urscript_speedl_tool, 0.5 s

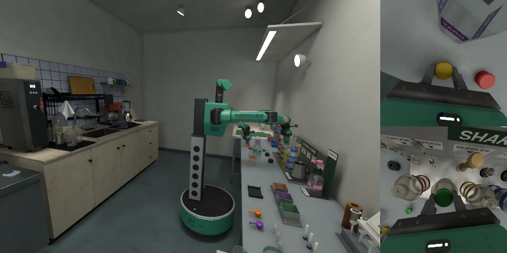R 926 426 1526, 22 98 0, 3 0 -100, 43. L 708 591 1921, 21 98 1, 3 0 -100, 43. Base. Camera 605, 1 20 98, 100 -4 0

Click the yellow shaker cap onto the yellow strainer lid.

speedl(in_tool([0.004, -0.001, -0.014, 0.00, 0.00, 0.00]), a=5) # right
rq_move(180) # right
speedl(in_tool([0.010, 0.000, -0.035, 0.00, 0.00, 0.00]), a=5) # left
rq_move(181) # left
set_base([0.000, 0.000, 0.000])
